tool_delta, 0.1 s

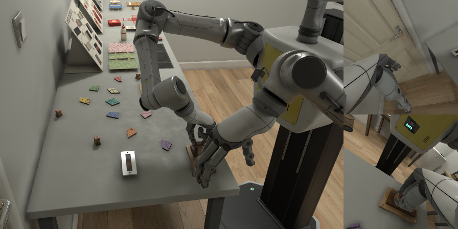R 120 654 847, -1 100 -3, 99 1 10, 4, tips 16 35 134, 17 62 136, 7 49 68, -11 46 60. L 128 441 493, 0 100 0, 91 0 42, 104, tips 9 10 133, 25 -112 135, 6 -113 135, -11 -113 131. Base. Camera 705, 2 54 84, 100 -4 0

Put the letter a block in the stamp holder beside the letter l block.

R500498505497500500496t501512496i502488496m500500500r500499501 L500500500500500500500 B500500500
